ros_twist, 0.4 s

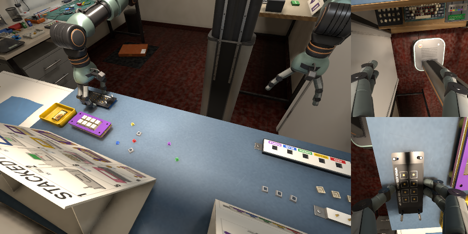R 391 -413 22, 2 0 -100, 100 -1 2, 58, tips 0 -38 146, 12 37 146, -12 37 146. L 173 263 62, -1 -1 -100, -13 -99 1, 126, tips 0 75 145, 12 -74 147, -12 -74 147. Base. Camera 749 74 471, -61 -27 -75, -37 93 -3

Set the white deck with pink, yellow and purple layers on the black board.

right_twist: {linear: {x: 0.000, y: 0.000, z: 0.000}, angular: {x: 0.00, y: 0.00, z: 0.00}}
right_gripper: {position: 0.068}
right_thumb: {thumb_x: 0.000, thumb_y: -0.004, thumb_z: 0.000}
right_index: {index_x: 0.000, index_y: 0.008, index_z: 0.000}
right_middle: {middle_x: 0.000, middle_y: 0.008, middle_z: 0.000}
left_twist: {linear: {x: 0.000, y: 0.000, z: 0.000}, angular: {x: 0.00, y: 0.00, z: 0.00}}
left_gripper: {position: 0.126}
left_thumb: {thumb_x: 0.000, thumb_y: 0.000, thumb_z: 0.000}
left_index: {index_x: 0.000, index_y: 0.000, index_z: 0.000}
left_middle: {middle_x: 0.000, middle_y: 0.000, middle_z: 0.000}
cmd_vel: {linear: {x: 0.000, y: 0.000}, angular: {z: 0.000}}
